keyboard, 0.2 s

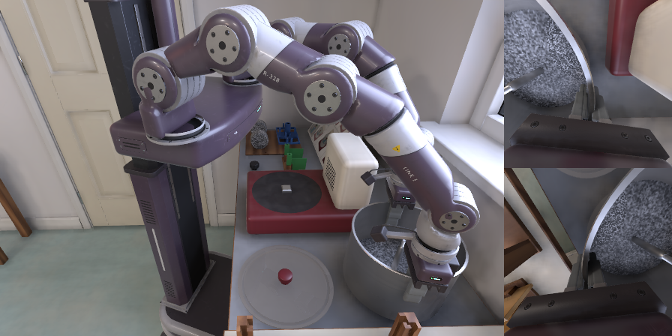R 310 526 352, 0 100 0, 23 0 97, 9. L 360 528 571, 0 100 0, 19 0 98, 9. Base. Camera 628, -1 53 85, 100 2 0

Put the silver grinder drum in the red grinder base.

R> a1 r28 x9 L> a1 r29 w1 x9
